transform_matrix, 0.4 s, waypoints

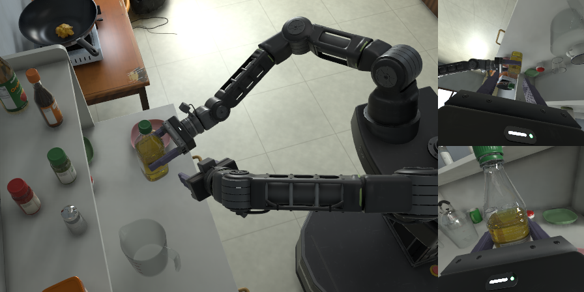R 786 -280 880, 94 28 -17, 28 -96 0, 73. L 682 -67 1072, 17 -70 -70, 97 24 -1, 62. Camera 801 536 2048, -16 -55 -82, -95 31 -1
right matrix: 0.167 0.283 0.945 0.786 0.051 -0.959 0.278 -0.280 0.985 0.001 -0.174 0.880; gripper: 0.073
left matrix: -0.175 0.970 0.172 0.682 0.674 0.245 -0.697 -0.067 -0.718 -0.006 -0.696 1.072; gripper: 0.062

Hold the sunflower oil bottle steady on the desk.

right matrix: 0.163 0.279 0.946 0.784 0.047 -0.960 0.275 -0.278 0.985 0.000 -0.170 0.882; gripper: 0.067
left matrix: -0.175 0.970 0.172 0.681 0.674 0.245 -0.697 -0.067 -0.718 -0.006 -0.696 1.072
